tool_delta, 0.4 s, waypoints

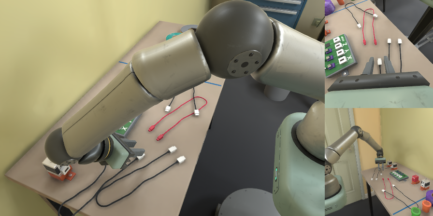R -78 521 369, 52 71 47, 67 0 -74, 29. Camera 578, 0 70 71, 100 1 0

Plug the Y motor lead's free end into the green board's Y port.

R472500529499499500497
